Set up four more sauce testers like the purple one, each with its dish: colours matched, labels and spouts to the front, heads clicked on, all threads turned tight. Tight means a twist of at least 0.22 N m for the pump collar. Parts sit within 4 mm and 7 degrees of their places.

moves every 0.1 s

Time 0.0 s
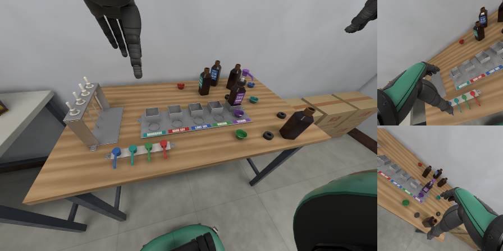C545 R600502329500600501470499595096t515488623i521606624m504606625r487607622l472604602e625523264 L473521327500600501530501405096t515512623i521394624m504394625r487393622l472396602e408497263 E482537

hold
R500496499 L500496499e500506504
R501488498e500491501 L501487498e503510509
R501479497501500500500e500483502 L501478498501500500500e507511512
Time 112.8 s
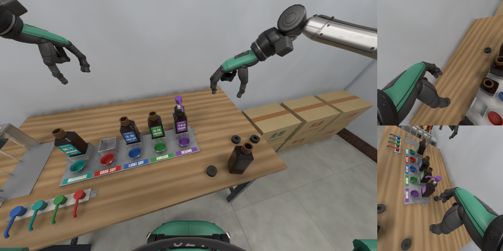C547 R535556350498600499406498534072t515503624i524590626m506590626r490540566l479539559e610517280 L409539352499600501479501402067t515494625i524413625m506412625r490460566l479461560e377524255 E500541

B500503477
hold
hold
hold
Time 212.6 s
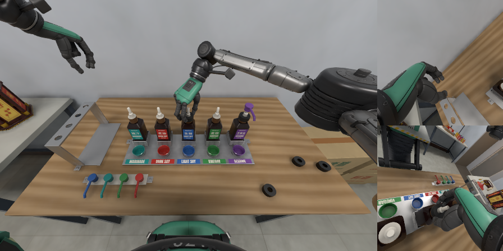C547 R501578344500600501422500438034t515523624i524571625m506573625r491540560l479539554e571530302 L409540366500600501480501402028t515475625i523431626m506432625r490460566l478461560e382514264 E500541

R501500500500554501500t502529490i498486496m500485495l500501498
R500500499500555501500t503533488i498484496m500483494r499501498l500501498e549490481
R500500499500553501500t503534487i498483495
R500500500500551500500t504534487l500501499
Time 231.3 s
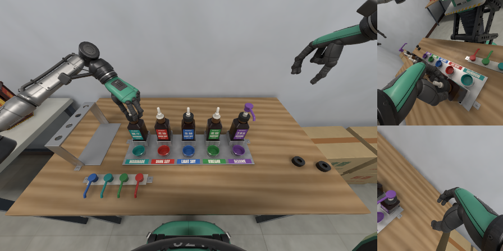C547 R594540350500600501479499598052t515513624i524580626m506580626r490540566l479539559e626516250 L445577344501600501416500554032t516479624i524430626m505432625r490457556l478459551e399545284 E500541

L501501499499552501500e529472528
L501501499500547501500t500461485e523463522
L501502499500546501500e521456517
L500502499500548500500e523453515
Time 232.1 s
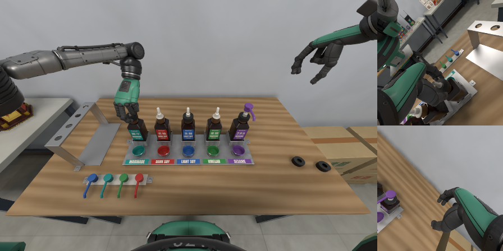C547 R594540350500600501479499598052t515513624i524580626m506580626r490540566l479539559e626516250 L445577344500600501526499597032t515479624i524431626m505432625r490457556l478459551e416518296 E500541

L500501499500509500500
Lt500461485
hold
hold
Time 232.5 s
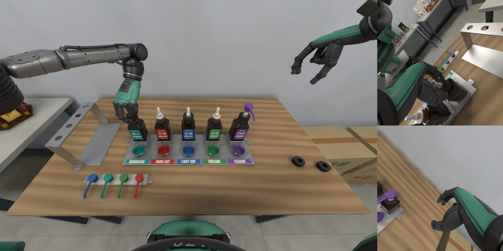C547 R594540350500600501479499598052t515513624i524580626m506580626r490540566l479539559e626516250 L445577344500600501533499594032t515479624i524431626m505431625r490457556l478459551e416518296 E500541

Lt500472491i498516495m500513495
L501501499500499500500t500491499i499505499m500504499
L501501499500498500500t501500500i500499500m500499500e501497500
L501501500500496500500t501500500i500498500
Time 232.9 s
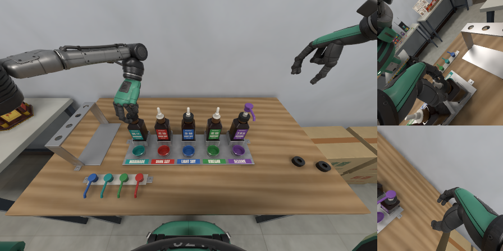C547 R594540350500600501479499598052t515513624i524580626m506580626r490540566l479539559e626516250 L445577344500600501532499595035t514481625i524430625m505431625r490457556l478459551e416518296 E500541

L500501500499488500500t501500500i500497500m500498500
L500501500500476500500t500501500i500498500m500498500
L500500499500461500500t500504499i500494500m500494500r500501502l500501501
L499500499500450500500i500495500m501494500l500501503e481504491
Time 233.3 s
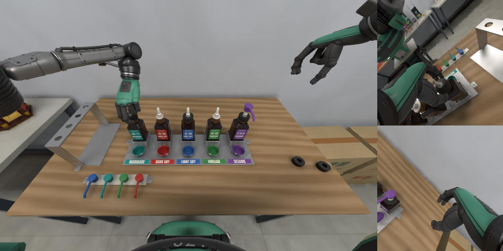C547 R594540350500600501479499598052t515513624i524580626m506580626r490540566l479539559e626516250 L445578344499600501501499600042t515484624i524426626m505427625r490458557l478459551e414519296 E500541

L499499500500445499500t500502500r500502506
L499499500500444499500t500499501r500501504l501501505e467500480
L500499500500444500500l501501504
L500499500500444500500t500498500r500500502l500500503
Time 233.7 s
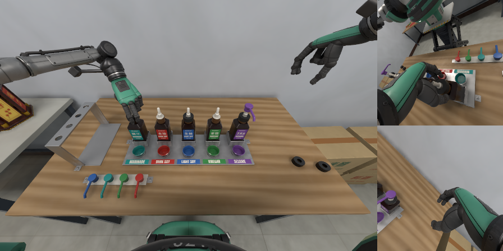C547 R594540350500600501479499598052t515513624i524580626m506580626r490540566l479539559e626516250 L445578344499600500430499572046t515485625i524423626m506423625r490459562l478461557e402520288 E500541

L500498500501443499500r500500502l500500502e459498463
L499499499501443499500r500500502
L500499499501443500500r500500502l501500501
L500499499501444500500r500500502l501500501e471496459
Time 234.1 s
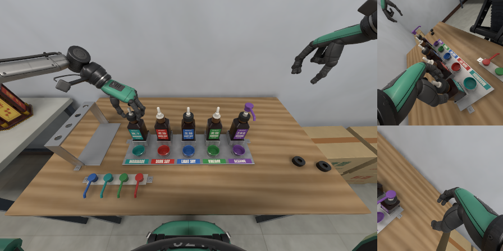C547 R594539350500600501479499598052t515513624i524580626m506580626r490540566l479539559e626516250 L445578344499600500400499500045t515483624i524423626m506423625r490459564l478461559e387519273 E500541

L501499500501447500500
L501498500501451499500
L501499500501454500500e490493477
L501499500501457500500
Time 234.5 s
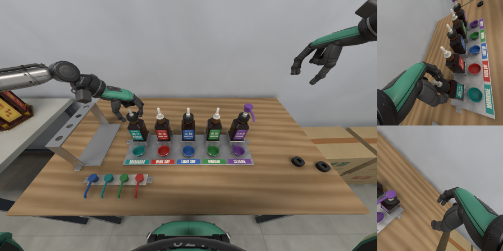C547 R594540350500600501479499598052t515513624i524580626m506580626r490540566l479539559e626516250 L445578344500600500424500435045t515483624i524423626m506423625r490459565l479461559e380518261 E500541

L501499500501458500500e496502492
L501500500501456500500e497511499
Re500501501 L500500500501454500500e501513507
L500499501501451500500
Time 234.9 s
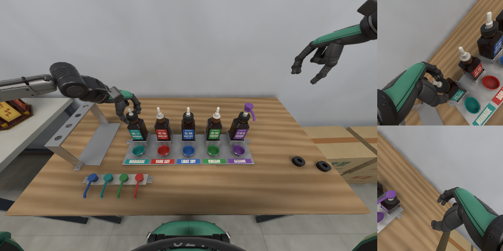C547 R594539350500600501479499598052t515513624i524580626m506580626r490540566l479539559e626516250 L445578344501600500475501403045t515483624i524423626m506423625r490459565l479461559e379519259 E500541

L500499501500447500500
L501498502500450501500
L501499501500459501500
L500500500500473501500
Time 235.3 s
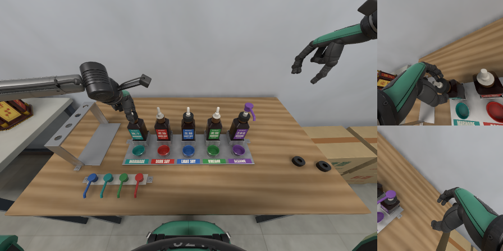C547 R594539350500600501479499598052t515513624i524580626m506580626r490540566l479539559e626516250 L445577344501600501540501409045t515483624i524423626m506423625r490459565l479461559e386517271 E500541

L499500500500487501500
L499500500
hold
hold
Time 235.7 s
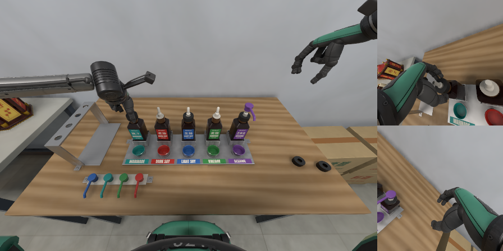C547 R594539350500600501479499598052t515513624i524580626m506580626r490540566l479539559e626516250 L445577344500600501551501414045t515483624i524423626m506423625r490459565l479461559e388517273 E500541

Lt500494500i500506500m500506500
L500500500500501500500t500489500i500512500m500511500
L500500499500502500500t500495499i499503499m500502499
L500500499t501484496i499506498m500507497r500500498l500500498
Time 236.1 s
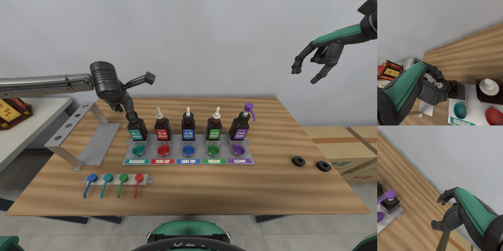C547 R594539350500600501479499598052t515513624i524580626m506580626r490540566l479539559e626516250 L445577344500600501549501413036t515479624i524428625m506427625r490459565l479461559e388517273 E500541

L500500499500502500500t503469490i498512496m500513494r500500497
L500499500500504500500t503467488i498516496m500516494l501500497
L500499500500513500500t502476493i498512497m500512496r500500497
L500499500500524500500r500500497l501499498
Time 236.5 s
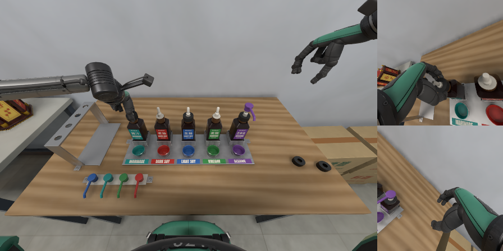C547 R594540350500600501479499598052t515513624i524580626m506580626r490540566l479539559e626516250 L445578344500600501538501408034t516477624i524428625m506427625r490459562l479461556e386518271 E500541

L500500499499539499500l500500498
L500500499499549499500t501476493r500500497l500500498e481508468
L499500499500551499500t501474492i499513497m500513496l500500498
L500500499501549499500t502471490i499515496m500515495r500499497l500499498
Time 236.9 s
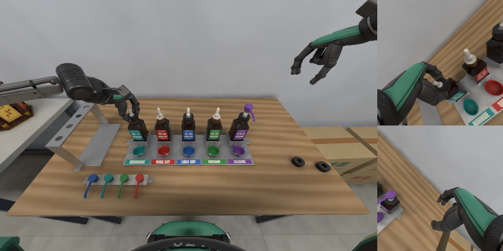C547 R594540350500600501479499598052t515513624i524580626m506580626r490540566l479539559e626517250 L445578344500600500474500403033t516476624i524428625m506427625r490460559l479460553e380521261 E500541

L500500499500547499500t502467488i498517496m499517494l500499498
L500500500500546500500t503466487m499518494
L500500500500546500500r500499499l500499499
L500500500500547500500t503466487i498518495l500499499
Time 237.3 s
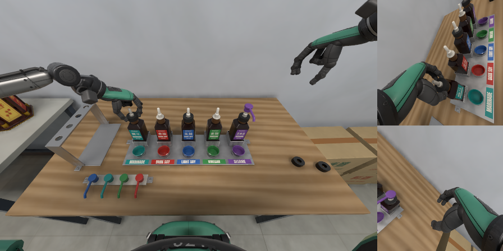C547 R594540350500600501479499598052t515513624i524580626m506580626r490540566l479539559e626517250 L445578344500600500421500439033t515476624i524428625m505428625r490458557l478459552e379523260 E500541

L500500499500549499500
L501500499500552499500r499499499
L501500500500555499500
L501500500500556500500
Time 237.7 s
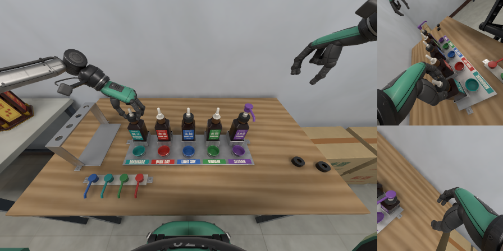C547 R594540350500600501479499598052t515513624i524580626m506580626r490540566l479539559e626517250 L445578344501600501400501507033t515476624i524428625m505428625r490457556l478458551e386526272 E500541

L500499500500557500500e535500542
L500499500500557500500
L500499500500557500500e541494536
L501499500500556501500
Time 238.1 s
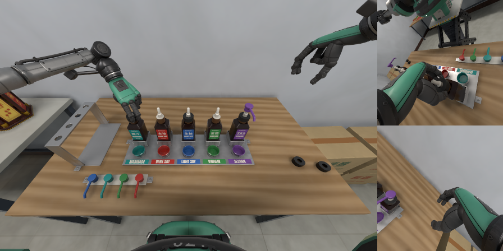C547 R594540350500600501479499598052t515513624i524580626m506580626r490540566l479539559e626517250 L445578344501600501435500576033t515476624i524428625m505428625r489457556l478458551e400526287 E500541

L500499500500556501500
L500499499500556501500t502466487e533494520
L500499500500556501500e528483513
L500499500501548501500e521478509
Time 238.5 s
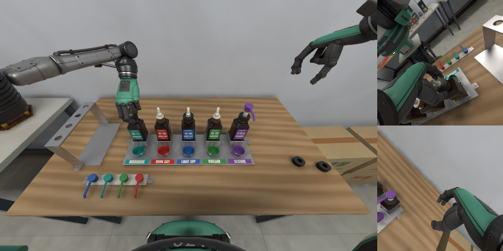C547 R594540350500600501479499598052t515513624i524580626m506580626r490540566l479539559e626516250 L445578344501600500507500600033t515476624i524428625m505428625r489457556l478458551e414522296 E500541

L499499500500538501500e513481503
L499498499500523501500
hold
hold
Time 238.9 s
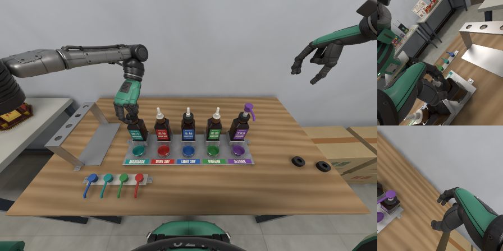C547 R594540350500600501479499598052t515513624i524580626m506580626r490540566l479539559e626516250 L445578344501600500534499594033t515476624i524429625m505428625r489457556l478458551e417517297 E500541

hold
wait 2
L499497499
hold
hold
